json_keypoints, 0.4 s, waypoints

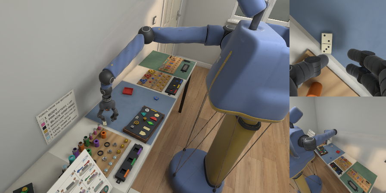R 831 145 889, -1 0 -100, -90 -43 0, 32, tips 0 -28 176, 15 27 178, -15 27 178. Base. Camera 521 1071 1901, 5 -77 -63, -99 -13 7
{"arm": {"points": [831.5, 144.6, 1008.6, 854.5, 156.1, 888.5, 807.2, 133.5, 888.7], "thumb": [0.0, -28.1, 176.4], "index": [15.2, 26.7, 177.9], "middle": [-15.2, 26.8, 178.0]}, "base": [0.0, 0.0, 0.000]}

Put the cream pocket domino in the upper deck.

{"arm": {"points": [863.4, 139.1, 998.6, 888.4, 149.5, 878.7, 839.4, 128.6, 878.5], "index": [15.2, 27.0, 177.9], "middle": [-15.2, 27.4, 178.4]}}
